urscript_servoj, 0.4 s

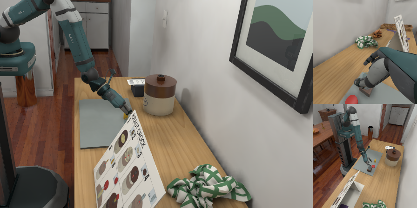R joints 32 49 110 -32 56, 609 -304 141, 64 19 -74, 28 -96 0, 34, tips 15 13 124, 15 80 126, 6 44 75. Torso joints 743. Base. Camera 463 -1438 775, 20 87 -46, 98 -18 8
servoj([0.5640, 0.8477, 1.9229, -0.5649, 0.9845])
rq_move(165)
set_thumb([0.015, 0.013, 0.124])
set_index([0.015, 0.080, 0.126])
set_middle([0.006, 0.044, 0.075])
set_torso([0.743])
set_base([0.000, 0.000, 0.0000])

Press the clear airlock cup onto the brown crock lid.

servoj([0.5876, 0.8910, 1.9081, -0.5928, 0.9798])
rq_move(164)
set_middle([0.006, 0.044, 0.074])
set_base([0.000, 0.000, 0.0005])
